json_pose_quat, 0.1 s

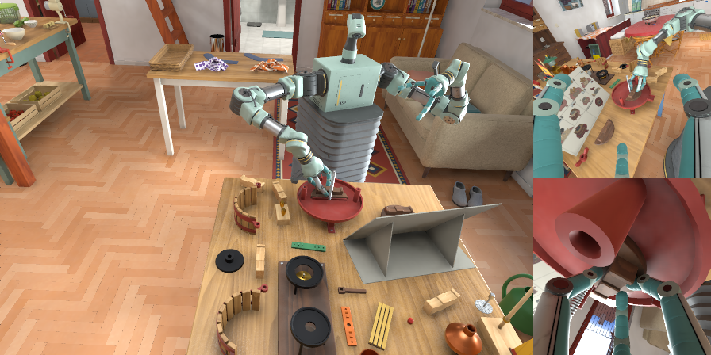R 455 -297 82, 25 50 -83, -92 38 -5, 30, tips 0 -39 150, 12 8 144, -15 8 146. L 424 77 403, 23 -92 -32, -90 -32 28, 142, tips 0 82 147, 71 -41 147, -71 -41 147. Base. Camera 1367 -901 940, -74 28 -61, 34 94 3
{"right": {"position": [0.455, -0.297, 0.082], "rotation": [0.252, -0.539, 0.791, 0.141], "gripper": 0.030, "thumb": [0.000, -0.039, 0.150], "index": [0.012, 0.008, 0.144], "middle": [-0.015, 0.008, 0.146]}, "left": {"position": [0.424, 0.077, 0.403], "rotation": [0.423, 0.708, -0.399, 0.400], "gripper": 0.142, "thumb": [0.000, 0.082, 0.147], "index": [0.071, -0.041, 0.147], "middle": [-0.071, -0.041, 0.147]}, "base": [0.000, 0.000, 0.000]}

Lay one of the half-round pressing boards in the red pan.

{"right": {"position": [0.456, -0.297, 0.081], "gripper": 0.045, "thumb": [0.000, -0.050, 0.149], "index": [0.017, 0.012, 0.144], "middle": [-0.021, 0.012, 0.146]}}
